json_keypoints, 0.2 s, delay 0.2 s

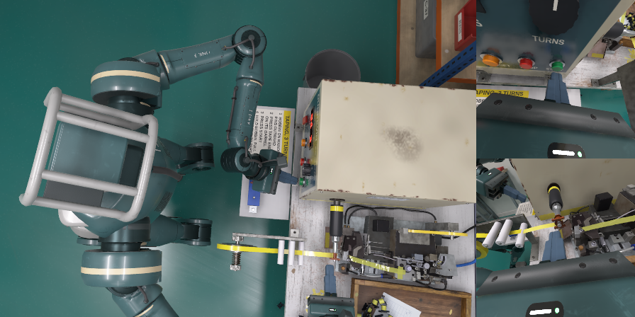R 552 -240 862, 8 93 -37, 100 -8 2, 0. L 460 2 852, 73 -17 -66, -22 -97 0, 0. Base. Camera 315 -126 2012, 0 16 -99, 100 -1 0
{"right": {"points": [542.1, -351.2, 906.2, 542.1, -239.1, 862.2, 562.1, -240.7, 862.6]}, "left": {"points": [371.8, 21.9, 930.9, 457.7, -7.8, 852.0, 462.2, 11.6, 852.0]}, "base": [0.0, 0.0, 0.000]}

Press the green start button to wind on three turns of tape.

{"right": {"points": [551.6, -355.3, 912.1, 551.9, -242.2, 870.8, 572.2, -243.9, 871.4]}, "left": {"points": [371.8, 22.0, 931.2, 457.7, -8.0, 852.2, 462.2, 11.8, 852.3]}, "base": [-0.1, 0.0, 0.000]}
